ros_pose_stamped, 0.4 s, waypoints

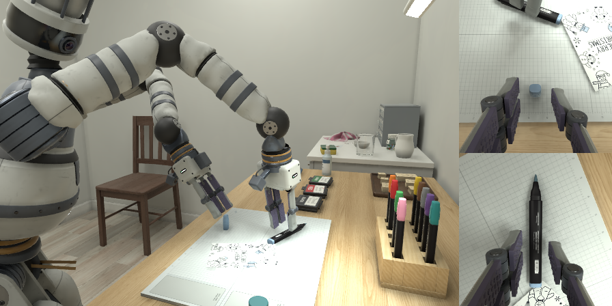R 516 -255 49, 19 7 -98, 34 -94 0, 29. L 396 -142 60, 41 -41 -81, -71 -71 0, 36. Camera 134 -837 339, 38 90 -19, 92 -39 -2
right_pose: {position: {x: 0.5159, y: -0.2553, z: 0.0489}, orientation: {x: -0.980, y: -0.172, z: -0.100, w: 0.018}}
right_gripper: {position: 0.0291}
left_pose: {position: {x: 0.3962, y: -0.1419, z: 0.0600}, orientation: {x: 0.879, y: -0.365, z: 0.283, w: 0.119}}
left_gripper: {position: 0.0356}

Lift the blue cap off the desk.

right_pose: {position: {x: 0.5188, y: -0.2547, z: 0.0257}, orientation: {x: -0.980, y: -0.172, z: -0.102, w: 0.018}}
right_gripper: {position: 0.0272}
left_pose: {position: {x: 0.4069, y: -0.1531, z: 0.0375}, orientation: {x: 0.876, y: -0.370, z: 0.284, w: 0.124}}
left_gripper: {position: 0.0316}
